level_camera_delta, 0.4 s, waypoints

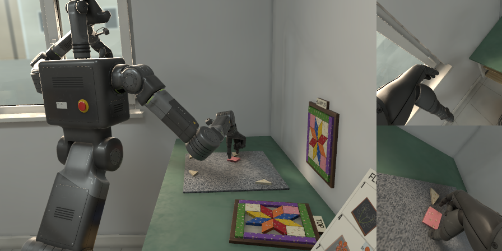R 200 484 1404, -1 100 -1, 58 1 82, 44, tips 15 7 125, 15 87 126, 7 44 74, -10 40 66, -21 39 59. L -429 49 1610, 0 100 0, -39 0 -92, 96, tips 15 12 123, 21 -106 124, 4 -106 125, -13 -107 122, -28 -104 102. Base. Camera 527, -1 23 97, 100 4 0

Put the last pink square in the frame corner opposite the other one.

R501514501501500499497t500502500i500497500m500500499r500500500l499500499 L500500500500500500500 B500500500
